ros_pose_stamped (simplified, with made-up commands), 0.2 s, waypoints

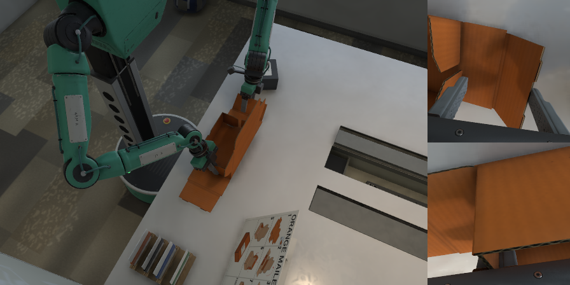R 538 -215 18, 48 1 -87, -2 100 0, 2. L 516 100 70, 0 -21 -98, -2 98 -21, 81. Base. Camera 843 -704 1218, -27 43 -86, 87 49 -3
right_pose: {position: {x: 0.5375, y: -0.2151, z: 0.0183}, orientation: {x: -0.009, y: 0.968, z: 0.004, w: 0.251}}
right_gripper: {position: 0.0024}
left_pose: {position: {x: 0.5164, y: 0.1003, z: 0.0702}, orientation: {x: -0.011, y: 0.994, z: -0.104, w: 0.001}}
left_gripper: {position: 0.0808}
base: {forward: 0.0000, left: 0.0000, turn_left: 0.000}

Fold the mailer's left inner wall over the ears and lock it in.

right_pose: {position: {x: 0.5364, y: -0.2165, z: 0.0068}, orientation: {x: -0.007, y: 0.969, z: 0.003, w: 0.249}}
right_gripper: {position: 0.0000}
left_pose: {position: {x: 0.5168, y: 0.0922, z: 0.0764}, orientation: {x: -0.008, y: 0.991, z: -0.130, w: -0.001}}
left_gripper: {position: 0.0802}
base: {forward: 0.0000, left: -0.0001, turn_left: 0.000}
